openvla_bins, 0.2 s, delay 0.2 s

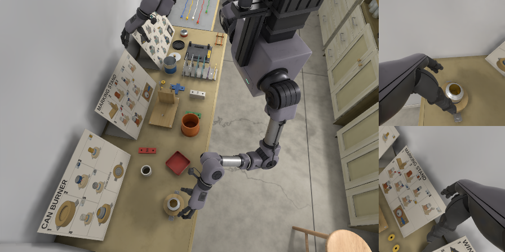R -271 -430 1097, -2 48 88, -95 26 -16, 96, tips 15 -12 123, 26 105 124, 5 106 125, -16 106 122, -40 102 103. L -32 340 948, -59 37 72, 3 -88 48, 96, tips 15 9 124, 26 -102 126, 5 -102 125, -11 -40 67, -27 -38 60. Base. Camera 1108, 2 -48 -88

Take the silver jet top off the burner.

128 128 128 128 128 128 255 128 128 128 128 128 128 128 128 128 128 128 128 128 128 128 118 135 141 128 128 128 199 128 125 128 127 134 128 128 131 128 128 128 128 128 128 128 128 128 128
